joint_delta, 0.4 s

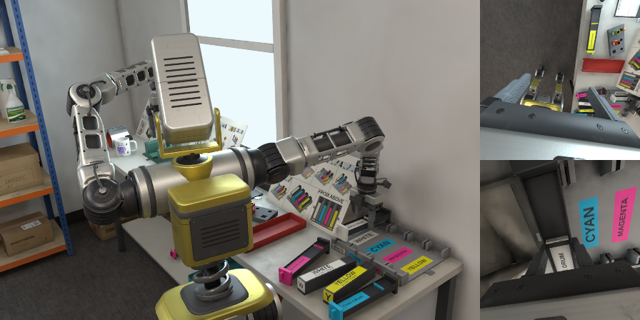R joints 34 101 -84 75 -59 49 -140, 190 -655 71, -1 4 -100, -98 -19 0, 46. L joints 130 1 -99 69 -50 98 -112, 400 -51 471, 0 0 -100, 0 -100 0, 110. Torso joints 464. Base. Camera -989 302 901, 86 -36 -36, -41 -91 -6

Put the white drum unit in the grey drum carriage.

R492486490493495471505490 L500501500501500500500500 B500500500
